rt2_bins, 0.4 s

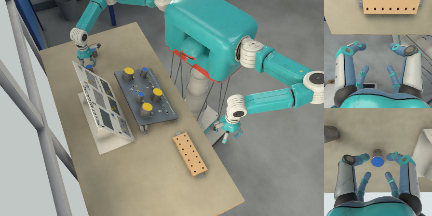R 467 -479 83, 0 1 -100, 90 43 1, 54, tips 0 -34 123, 34 0 123, 0 34 123, -33 0 123. L 323 402 215, 1 1 -100, 43 -90 0, 70, tips 0 42 123, 42 0 123, 0 -42 123, -42 0 123. Base. Camera 926 605 1303, -38 -38 -84, -71 70 0

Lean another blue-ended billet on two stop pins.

0 128 127 108 128 128 128 149 128 130 128 126 128 128 128 126 128 130 128 128 128 128 128 128 128 128 114 128 128 128 128 128 128 128 128 128 128 128 128 128 128 128
